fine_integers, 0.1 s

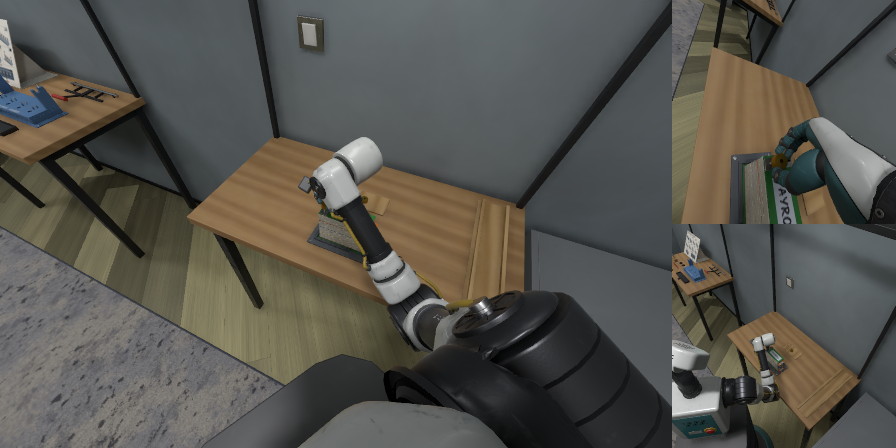R 490 -317 154, 0 0 -100, 100 -6 0, 18, tips 16 31 124, 24 64 125, 7 64 125, -10 43 56, -22 42 51. Base. Head -34 49. Camera 76 -59 660, 52 -36 -77, -56 -83 1
49042,-31663,15371,22890,21505,-92,1764,1557,3124,12430,2406,6380,12500,651,6395,12505,-985,4266,5585,-2190,4193,5093,0,0,0,-5984,8487

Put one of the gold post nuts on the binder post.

49018,-31285,14901,22893,21505,-110,307,1709,4224,12128,2327,5879,12353,627,5898,12336,-998,4206,5604,-2139,4156,5090,8,8,0,-5974,8485
